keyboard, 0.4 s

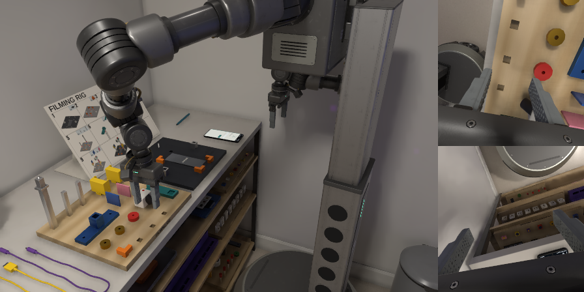R 234 606 1334, 0 100 0, -51 0 -86, 110. L -214 604 793, 3 100 -6, -91 5 42, 52. Base. Camera 703, -1 48 88, 100 2 0

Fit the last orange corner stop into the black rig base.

L> a38 r1 s86 k1
